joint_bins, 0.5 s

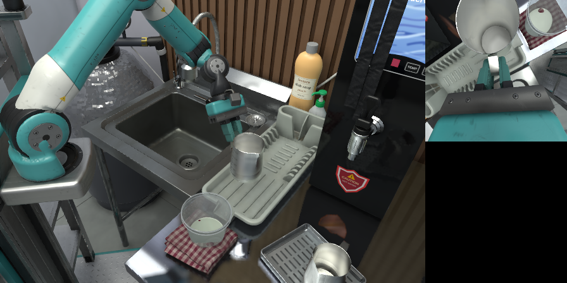R joints -33 43 106 42 31 79, 671 -6 1008, 21 -55 -81, -93 -36 1, 14. Torso joints 759. Camera 515 -694 1554, 11 77 -63, 99 -14 0

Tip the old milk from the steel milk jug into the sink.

101 112 132 67 140 147 0 128
